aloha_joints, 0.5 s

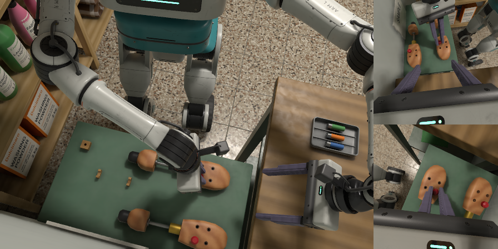R joints 94 -9 -102 57 -71 69 -35, 491 151 56, -3 26 -97, 99 13 0, 18. L joints 99 51 -98 58 -49 92 -89, 540 300 162, -8 -58 -81, -99 13 0, 94. Torso joints 304. Base. Camera 689 103 907, -37 0 -93, -10 99 4
[1.728, 0.883, -1.710, 1.018, -0.856, 1.604, -1.548, 0.73, 1.637, -0.150, -1.775, 0.992, -1.244, 1.210, -0.613, 0.14, 0.304, 0.000, 0.000, 0.000]

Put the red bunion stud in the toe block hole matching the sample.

[1.728, 0.883, -1.710, 1.019, -0.856, 1.604, -1.548, 0.73, 1.637, -0.150, -1.775, 0.993, -1.244, 1.210, -0.613, 0.30, 0.304, 0.000, 0.000, 0.000]
